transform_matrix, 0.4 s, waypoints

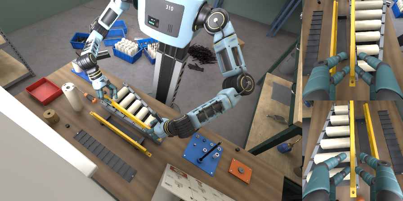R 450 -71 887, 5 57 -82, 100 -7 1, 26, tips 19 -21 131, 19 21 131, -19 12 130, -19 -11 130. L 468 208 888, -3 -57 -82, -100 6 -1, 27, tips 19 22 131, 19 -22 131, -19 -12 130, -19 11 130. Base. Camera 767 350 1555, -53 -29 -80, -56 83 7
right matrix: 0.054 0.997 0.049 0.450 0.822 -0.072 0.566 -0.071 0.568 0.010 -0.823 0.887; gripper: 0.026; thumb: 0.019 -0.021 0.131; index: 0.019 0.021 0.131; middle: -0.019 0.012 0.130; ring: -0.019 -0.011 0.130
left matrix: -0.055 -0.998 -0.028 0.468 -0.822 0.061 -0.566 0.208 0.566 -0.008 -0.824 0.888; gripper: 0.027; thumb: 0.019 0.022 0.131; index: 0.019 -0.022 0.131; middle: -0.019 -0.012 0.130; ring: -0.019 0.011 0.130
base: 0.000 0.000 0.000

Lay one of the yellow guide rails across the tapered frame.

right matrix: 0.190 0.973 0.134 0.342 0.798 -0.233 0.556 -0.070 0.572 0.001 -0.820 0.896; thumb: 0.019 -0.022 0.131; middle: -0.019 -0.002 0.124; ring: -0.019 0.003 0.123
left matrix: -0.188 -0.973 -0.135 0.406 -0.798 0.231 -0.557 0.202 0.573 0.003 -0.820 0.897; thumb: 0.019 0.021 0.132; index: 0.019 -0.021 0.131; middle: -0.019 0.003 0.123; ring: -0.019 -0.003 0.123
